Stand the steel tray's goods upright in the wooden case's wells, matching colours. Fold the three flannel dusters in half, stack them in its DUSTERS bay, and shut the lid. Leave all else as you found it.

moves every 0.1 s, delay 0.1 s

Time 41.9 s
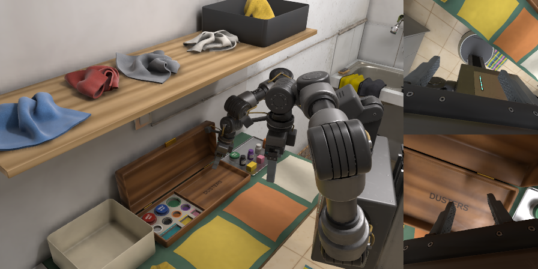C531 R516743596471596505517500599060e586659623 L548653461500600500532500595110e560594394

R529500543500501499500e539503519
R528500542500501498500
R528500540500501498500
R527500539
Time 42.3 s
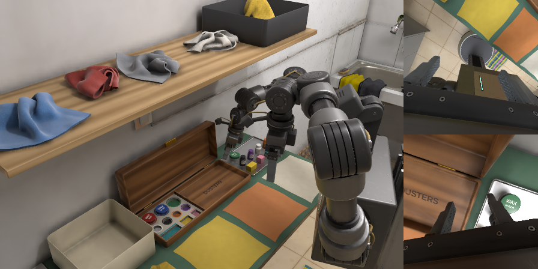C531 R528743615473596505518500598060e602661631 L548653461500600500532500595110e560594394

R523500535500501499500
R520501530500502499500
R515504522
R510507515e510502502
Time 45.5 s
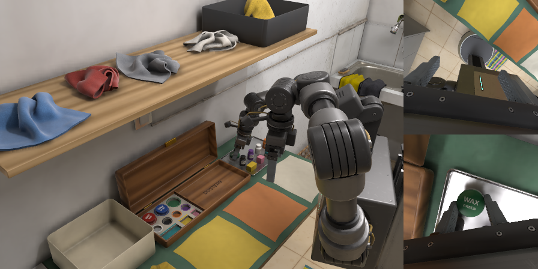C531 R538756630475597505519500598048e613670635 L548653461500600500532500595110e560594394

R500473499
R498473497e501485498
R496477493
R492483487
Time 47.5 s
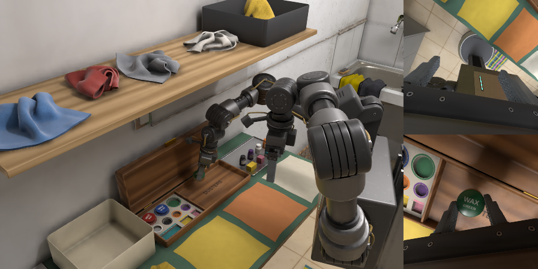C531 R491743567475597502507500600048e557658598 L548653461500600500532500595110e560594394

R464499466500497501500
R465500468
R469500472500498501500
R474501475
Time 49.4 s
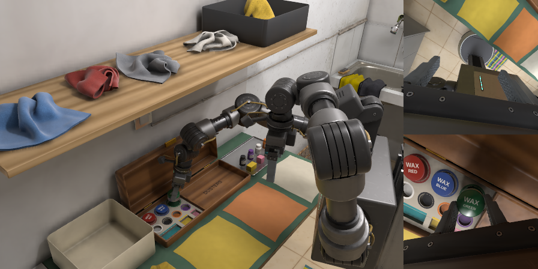C531 R470749547474597500502500600048e541665571 L548653461500600500532500595110e560594394

hold
hold
R500502501
R500504501
R500506500
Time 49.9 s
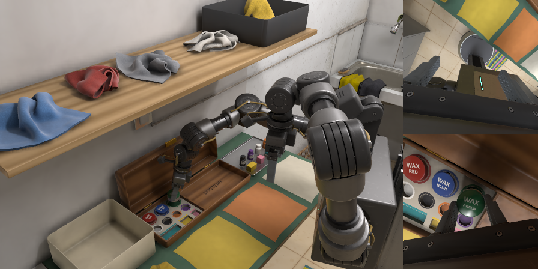C531 R470750547474597500502500600048e541666571 L548653461500600500532500595110e560594394

R500505500
R501505500
R500505500
R500505500
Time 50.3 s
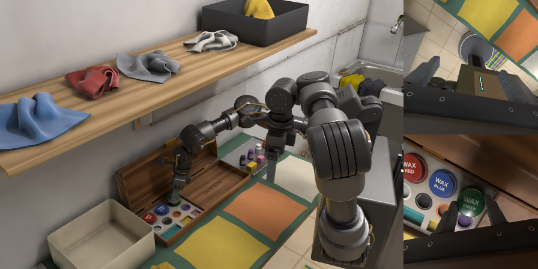C531 R470752547474597500502500600048e541668571 L548653461500600500532500595110e560594394

R500504500
R500505500
R500505500
R500505500
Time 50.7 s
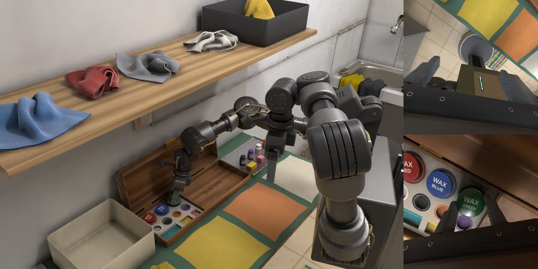C531 R470755547474597500502500600048e541669571 L548653461500600500532500595110e560594394

R501505500
R501505500
R500505500
R500505500
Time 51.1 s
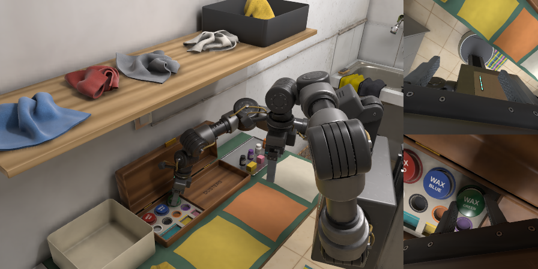C531 R470757547474597500502500600048e541671571 L548653461500600500532500595110e560594394

R500505500
hold
hold
R500500500500500500510
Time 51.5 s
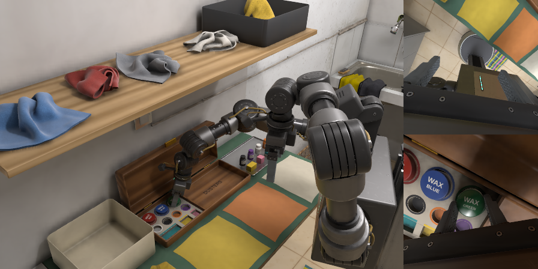C531 R470758547474597500502500600048e540672571 L548653461500600500532500595110e560594394

R500500500500500500506
hold
hold
hold
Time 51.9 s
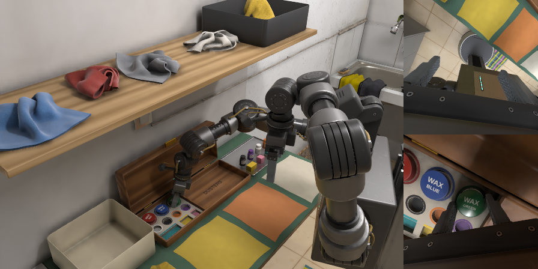C531 R470758547474597500502500600054e540672571 L548653461500600500532500595110e560594394

hold
R500495500
R500489500
R501480500
R501475501
R502474502
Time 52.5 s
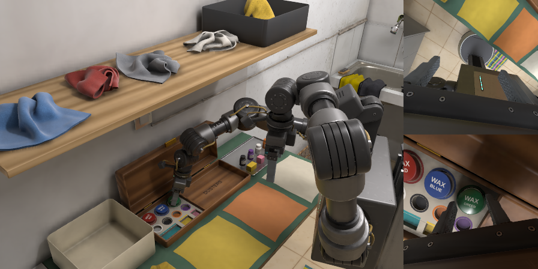C531 R470752547474597500502500600054e541667572 L548653461500600500532500595110e560594394

R505479504
R509485508e508486513
R514490514500501501500e511487521
R520495520
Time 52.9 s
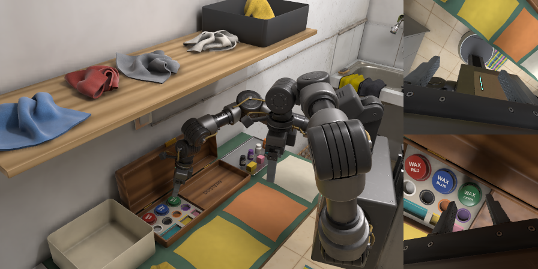C531 R472744550474597501502500600054e544661577 L548653461500600500532500595110e560594394

R525498525500501501500
R530500529500501502500
R533500532500501502500
R535500534500501502500e530496541
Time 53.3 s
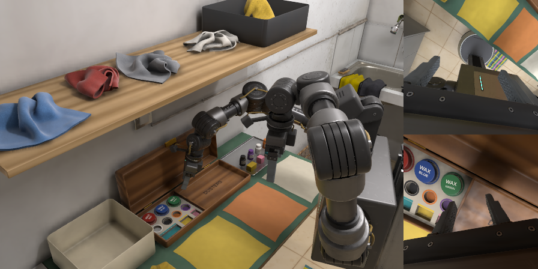C531 R484744561471596501504500600054e554660595 L548653461500600500532500595110e560594394

R535500534500501501500e532495538
R535500533500501501500e534496536
R535500533500502501500
R535500533500502502500
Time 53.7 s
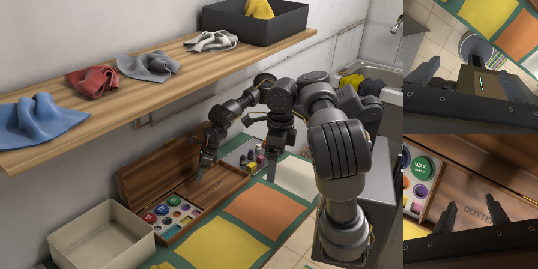C531 R499744575469595502505500600054e568658611 L548653461500600500532500595110e560594394

R535500534
R535500534500501501500
R535500533501501502485
R535500533501501502500e546503525
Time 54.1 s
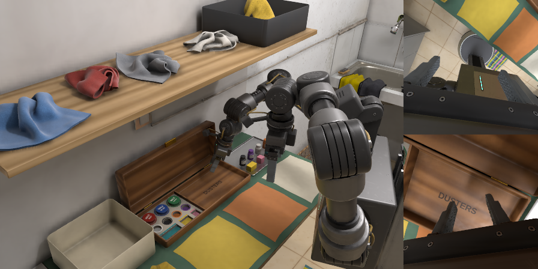C531 R513744590466594503507500600054e586661624 L548653461500600500532500595110e560594394

R535499534500502502500e548503522
R535499533
R536500533500501501500
R536500533500501502500
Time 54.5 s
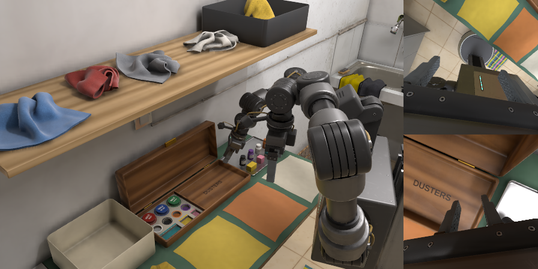C531 R528743604463593503509500600039e607663633 L548653461500600500532500595110e560594394

R534500533500501502500
R534500533501502501500
R535500533501502501500
R536499533500501502500
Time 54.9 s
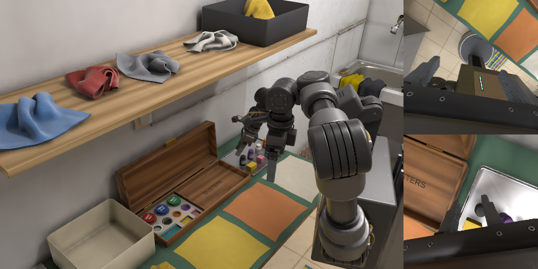C531 R543743619461592505511500599039e629670637 L548653461500600500532500595110e560594394

R535499533500501502500
R534500532
R531500530501502502500
R527501526
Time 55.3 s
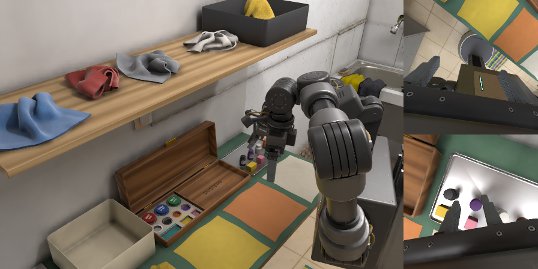C531 R558743633458591505513500599039e649678635 L548653461500600500532500595110e560594394

R523501522500501502500
R518503517500501501500
R513506512
R507508507
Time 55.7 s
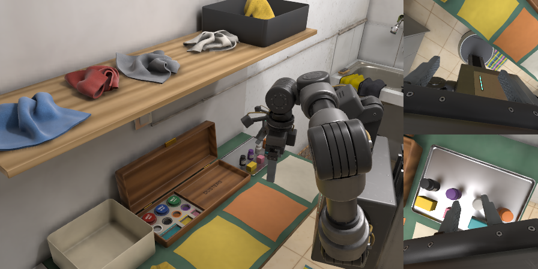C531 R567744642456590506514500599039e658682633 L548653461500600500532500595110e560594394

R503508503
R501505500
R500502499
hold
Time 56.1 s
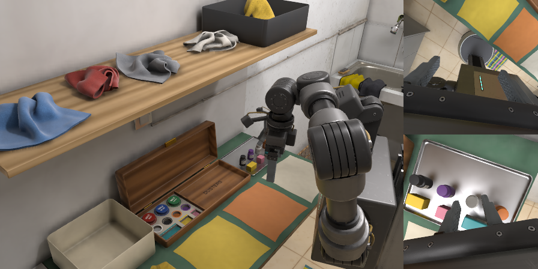C531 R569747643457590506514500599039e659683633 L548653461500600500532500595110e560594394

hold
R500503500
R500507500
R500510500
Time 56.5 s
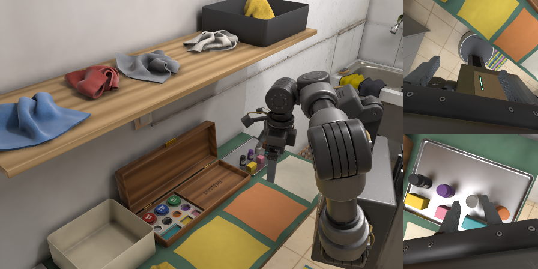C531 R569748643457590506514500599039e659683633 L548653461500600500532500595110e560594394

R500512500
R500511500
R500508500
hold
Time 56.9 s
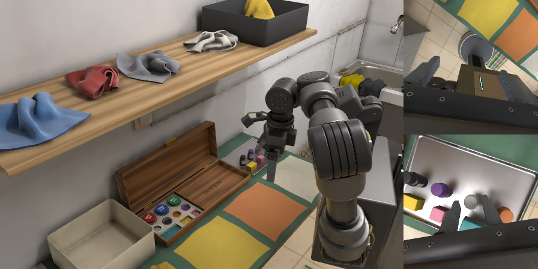C531 R568753643457590506514500599039e659683633 L548653461500600500532500595110e560594394

R500501500
R500500500500500500478
hold
hold
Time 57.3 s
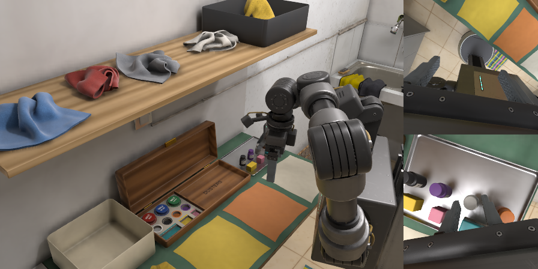C531 R568753643457590506514500599027e659683633 L548653461500600500532500595110e560594394

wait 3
R500500500500500500494
hold
hold
R500494500
R500488499
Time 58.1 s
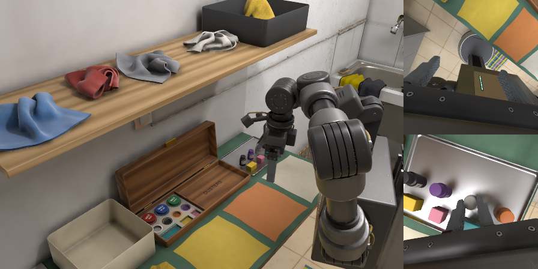C531 R568753643457590506514500599022e659683633 L548653461500600500532500595110e560594394

R500480499
R499474499
R496474497
R493479493
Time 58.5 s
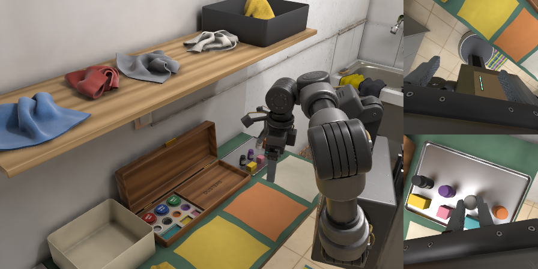C531 R568743642457590506514500599022e658682633 L548653461500600500532500595110e560594394

R488485488
R483491483
R477496476
R472498471e471484505
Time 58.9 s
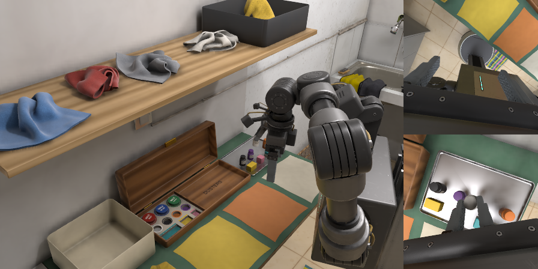C531 R561738635457590507515500599022e651678635 L548653461500600500532500595110e560594394

R468499467e464479505
R465499465e459478504
R465500464e456480502
R465500464
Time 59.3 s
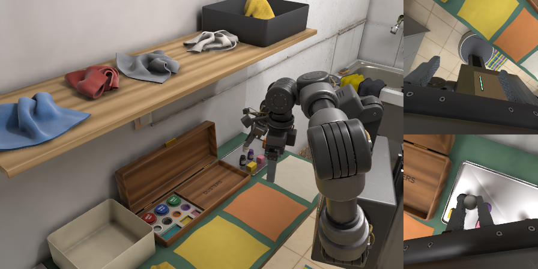C531 R547738621457590507515500599022e633669637 L548653461500600500532500595110e560594394

R465500464
R466499464
R466499464
R465499463e448485486
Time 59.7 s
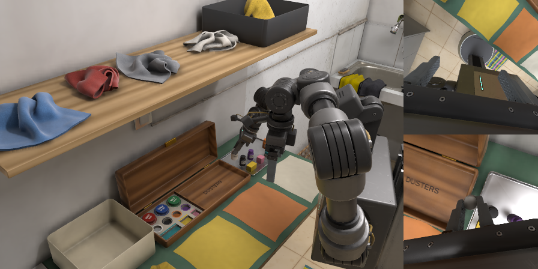C531 R532738605457590507515500599022e611663634 L548653461500600500532500595110e560594394

R466500463e448486482
R466500463e450489480
R466499463e452491477
R467499462e453492474
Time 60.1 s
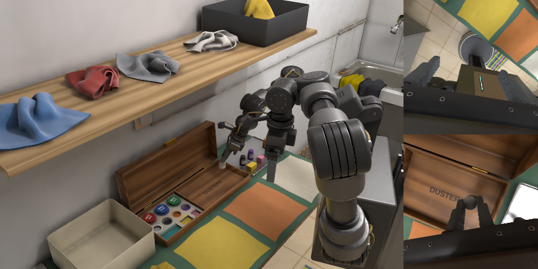C531 R517738589457590506514500599022e589658625 L548653461500600500532500595110e560594394

R468500462e455494472
R468500462e458497471
R467499461e460497468
R468499461e462497466
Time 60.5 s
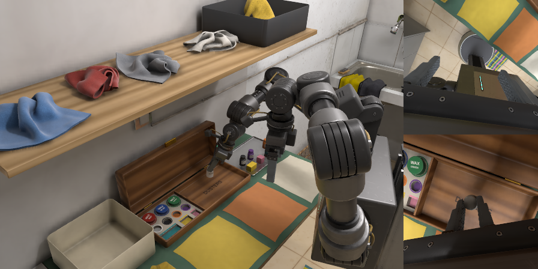C531 R505738575457590506515500599022e575656615 L548653461500600500532500595110e560594394

R468499461e464498464
R469499461e467500464
R469500461e469501462
R470500461e472501461
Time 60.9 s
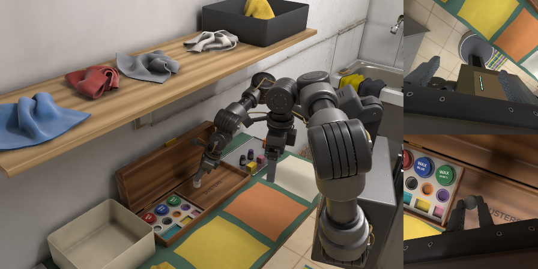C531 R490738555457590506514500599022e556655595 L548653461500600500532500595110e560594394

R470500461e474501459
R470499461
R470499460
R471499460
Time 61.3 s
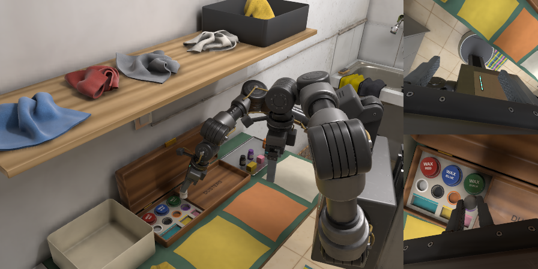C531 R477738538457590506514500599022e545657577 L548653461500600500532500595110e560594394

R470500460
R470500461
R472499462
R475499466
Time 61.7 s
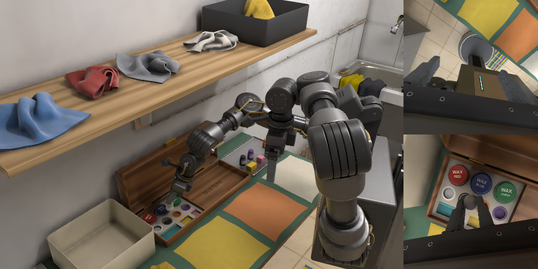C531 R464738521457590506514500599022e539661556 L548653461500600500532500595110e560594394

R479501472
R483505478
R488510485
R493513491
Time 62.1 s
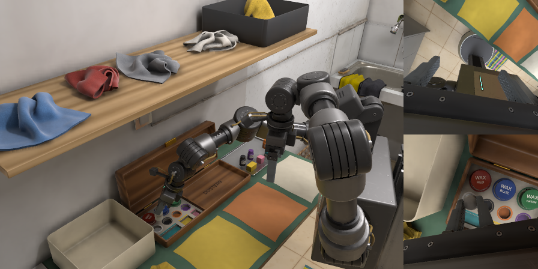C531 R457741511457590506514500599022e537666540 L548653461500600500532500595110e560594394

R497513497
R499511499
R500506501
hold
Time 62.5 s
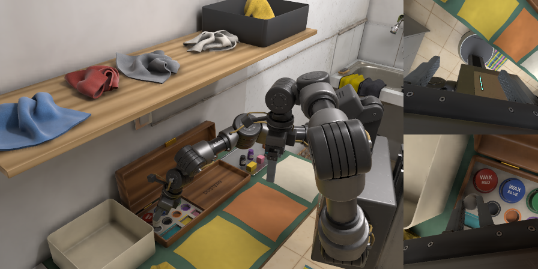C531 R456745510457590506514500599022e536670538 L548653461500600500532500595110e560594394

hold
R500500500
hold
R500502499
R501504499
R501505500
